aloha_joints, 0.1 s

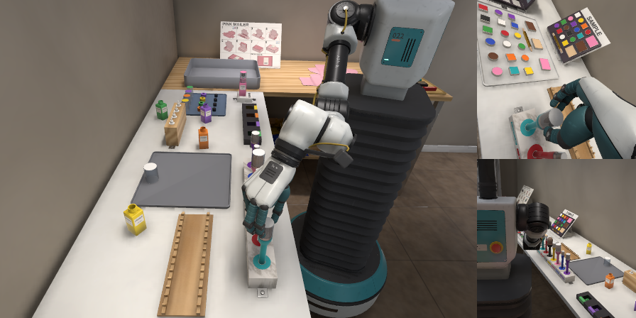R joints 47 -4 67 -19 -79 26, 664 -242 169, 1 1 -100, 90 -44 1, 34, tips 15 22 125, 24 71 126, 6 71 125, -10 40 62, -22 40 55. Torso joints 375. Base. Camera 1081 -175 620, -78 -25 -57, -33 94 3
[0.826, -0.068, 1.165, -0.335, -1.378, 0.452, 0.35, 0.015, 0.022, 0.125, 0.024, 0.071, 0.126, 0.006, 0.071, 0.125, -0.010, 0.040, 0.062, -0.022, 0.040, 0.055, 0.375, 0.000, 0.000, 0.000]

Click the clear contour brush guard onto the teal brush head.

[0.845, -0.071, 1.179, -0.343, -1.418, 0.437, 0.35, 0.015, 0.023, 0.125, 0.024, 0.071, 0.126, 0.006, 0.071, 0.125, -0.010, 0.040, 0.064, -0.022, 0.039, 0.057, 0.375, 0.000, 0.000, 0.000]
